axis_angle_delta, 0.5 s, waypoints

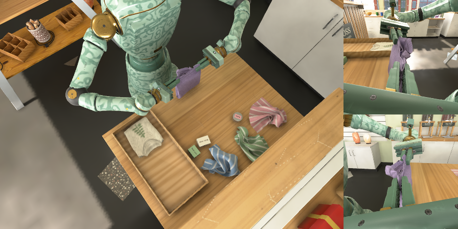R 457 -95 166, -10 98 -17, 97 14 22, 7. L 459 33 156, -9 -98 -19, -97 13 -21, 7. Base. Camera 829 -400 1011, -28 20 -94, 61 79 -1

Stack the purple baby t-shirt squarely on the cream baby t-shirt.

right position: 1.5 0.0 4.9; rotation: 0.10 0.86 -0.50 14.4; gripper: 0.5
left position: 1.6 0.0 4.9; rotation: -0.11 0.83 0.55 14.5; gripper: 0.6
base: 0.0 0.0 0.0
